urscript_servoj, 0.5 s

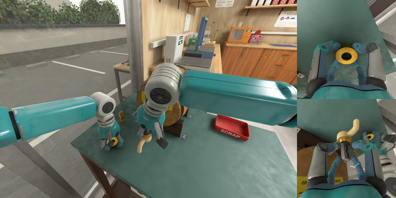R joints 48 13 -65 87 35 -75 12, 433 22 149, 30 21 -93, 39 86 32, 40, tips 0 -26 123, 27 0 123, 0 27 123, -27 0 123. L joints 37 15 -48 56 40 -75 16, 459 173 12, -2 1 -100, -94 35 2, 42, tips 0 28 122, 27 0 122, 0 -28 122, -27 0 122. Torso joints 653. Base. Head 2 34. Camera 163 2 451, 83 3 -56, 3 -100 0
servoj([0.8301, 0.2331, -1.1394, 1.5250, 0.6038, -1.3150, 0.2117]) # right
rq_move(175) # right
set_thumb([0.000, -0.026, 0.123]) # right
set_index([0.027, 0.000, 0.123]) # right
set_middle([0.000, 0.027, 0.123]) # right
set_ring([-0.027, 0.000, 0.123]) # right
servoj([0.6510, 0.2649, -0.8297, 0.9776, 0.6906, -1.3170, 0.2837]) # left
rq_move(170) # left
set_thumb([0.000, 0.028, 0.122]) # left
set_index([0.027, 0.000, 0.122]) # left
set_middle([0.000, -0.028, 0.122]) # left
set_ring([-0.027, 0.000, 0.122]) # left
set_torso([0.653])
set_base([0.000, 0.000, 0.0000])
set_head([0.0333, 0.5921])

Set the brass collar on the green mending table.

servoj([0.8303, 0.2344, -1.1386, 1.5192, 0.6057, -1.3099, 0.2071]) # right
set_thumb([0.000, -0.027, 0.124]) # right
servoj([0.6515, 0.2648, -0.8296, 0.9775, 0.6909, -1.3180, 0.2836]) # left
rq_move(200) # left
set_thumb([0.000, 0.005, 0.110]) # left
set_index([-0.008, -0.003, 0.101]) # left
set_middle([0.002, 0.006, 0.102]) # left
set_ring([0.007, -0.003, 0.103]) # left
set_base([0.000, 0.000, 0.0003])
set_head([0.0344, 0.5907])
